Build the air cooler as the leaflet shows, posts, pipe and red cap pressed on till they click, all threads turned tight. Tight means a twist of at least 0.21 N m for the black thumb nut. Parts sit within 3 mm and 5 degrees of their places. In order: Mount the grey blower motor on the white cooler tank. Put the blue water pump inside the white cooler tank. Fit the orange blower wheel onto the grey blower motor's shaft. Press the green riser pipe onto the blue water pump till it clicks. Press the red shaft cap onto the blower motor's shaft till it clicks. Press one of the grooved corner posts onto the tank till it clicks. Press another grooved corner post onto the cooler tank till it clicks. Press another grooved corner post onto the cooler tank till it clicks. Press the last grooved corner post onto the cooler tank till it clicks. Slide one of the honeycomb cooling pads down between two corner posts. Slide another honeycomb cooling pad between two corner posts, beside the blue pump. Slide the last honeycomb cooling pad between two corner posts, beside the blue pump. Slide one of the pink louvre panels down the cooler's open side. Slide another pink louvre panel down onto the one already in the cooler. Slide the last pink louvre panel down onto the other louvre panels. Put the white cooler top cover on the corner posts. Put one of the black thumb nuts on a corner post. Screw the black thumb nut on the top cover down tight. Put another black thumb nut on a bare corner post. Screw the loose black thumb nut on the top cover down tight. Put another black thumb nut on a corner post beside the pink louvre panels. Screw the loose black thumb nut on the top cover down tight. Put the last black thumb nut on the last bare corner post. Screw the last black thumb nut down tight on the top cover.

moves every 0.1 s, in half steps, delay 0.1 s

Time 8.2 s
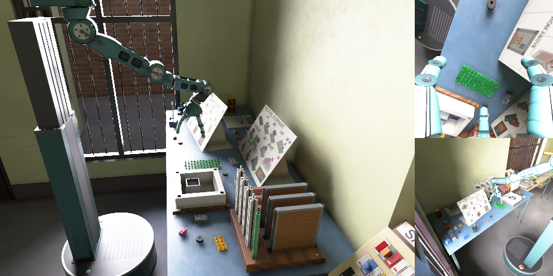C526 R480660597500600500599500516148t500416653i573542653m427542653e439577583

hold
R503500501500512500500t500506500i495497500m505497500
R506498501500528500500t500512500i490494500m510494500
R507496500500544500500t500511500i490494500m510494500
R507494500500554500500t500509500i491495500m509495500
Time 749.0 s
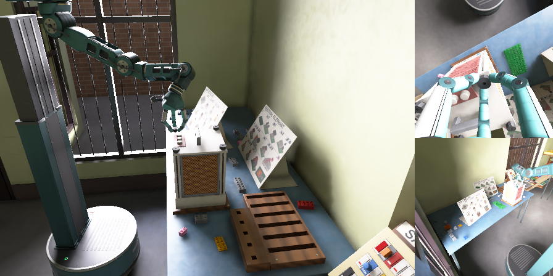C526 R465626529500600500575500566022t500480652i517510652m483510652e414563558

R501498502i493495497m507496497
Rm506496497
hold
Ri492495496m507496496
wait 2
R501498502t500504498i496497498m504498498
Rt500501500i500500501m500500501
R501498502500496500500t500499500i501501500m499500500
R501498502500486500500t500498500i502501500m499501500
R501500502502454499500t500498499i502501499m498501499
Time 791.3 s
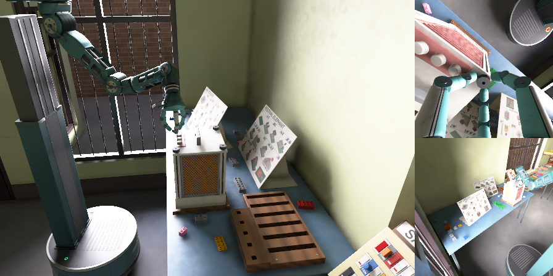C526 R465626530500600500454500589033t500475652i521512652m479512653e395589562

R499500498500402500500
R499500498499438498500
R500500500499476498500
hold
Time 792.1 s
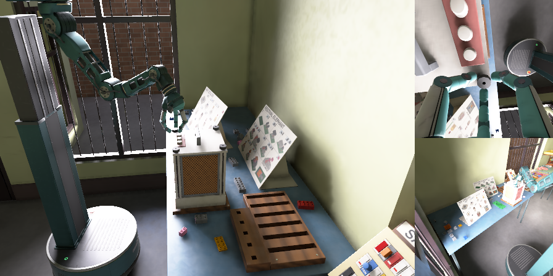C526 R464626530500600500414500551031t500476652i520512653m480512653e391591560

R500500500500514500500t500501500i498499499m502499499
R500500500500546500500t500504499i494496497m506496497
R498500501500580500500t500508496i489494494m511494494
R501500502500600500500t500507497i491495496m510494495
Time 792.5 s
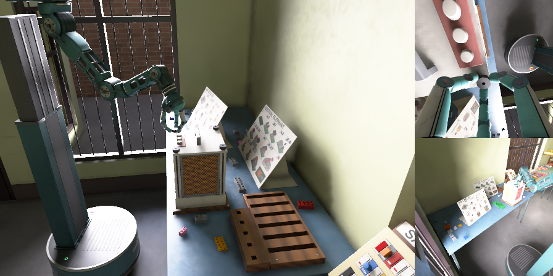C526 R464626529500600501428499569024t500479652i517510652m483510652e393590561

R503500501500604500500t500507497i490494496m511494495
R503498501500604500500t500508497i489494495m512493494
R502498499498604501500t500509496i487493494m514492493
R502498499498604501500t500511495i486492492m515491492
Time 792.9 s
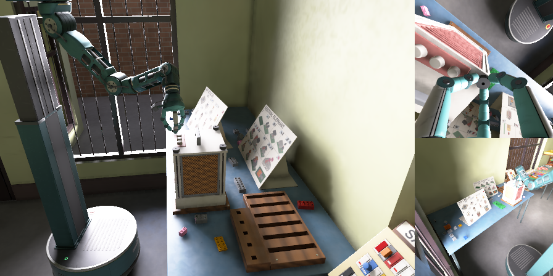C526 R464627530500600501493499600022t500480652i516509652m483510652e402582563

R502498499500604500500
R502498499500604500500
R501498497500596500500
R499498496500562500500
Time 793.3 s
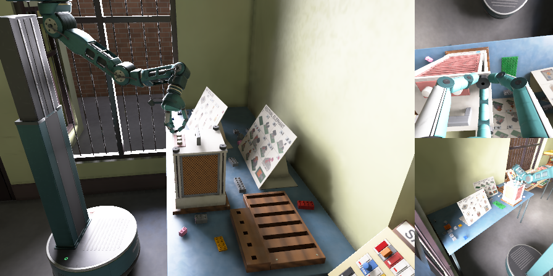C526 R464627530500600500562500579021t500480651i516509651m484509652e412568560

R498498497501526502500
hold
hold
R499498498t500508497i489494495m511493494
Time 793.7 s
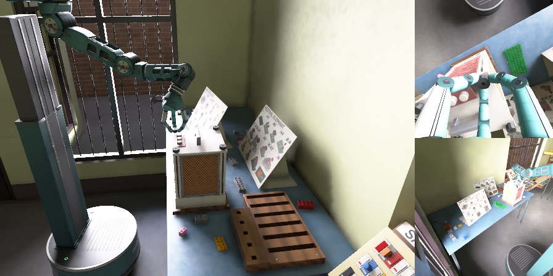C526 R464627530500600500576501565021t500480651i516509651m484509652e414564558

R499498498502498499500t500503499i496498498m504498498
R499498498502494499500t500499500i501500500m499500500
R499498498502486499500t500499500
R501500497502454499500t500498500i501501500m499501500
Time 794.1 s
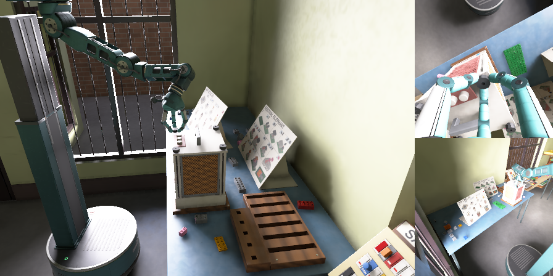C526 R464626530500600500574500567025t500479652i518510652m482510652e414565559

R500500500500418500500t500497500i501501500m498501500
R498500501500400500500i501500499
R498500501500396500500t500500499
R498502501500396500500t500499500i502501500m498501500
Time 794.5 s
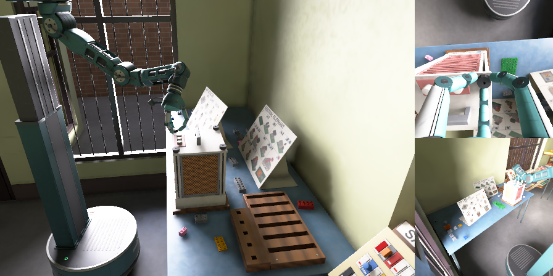C526 R464626529500600500526500596029t500476652i519511652m481511652e404580562

R498502501500396500500
R499500498500396500500i502501501
R499500498500396500500t500499501m499501500
R499500498500398500500
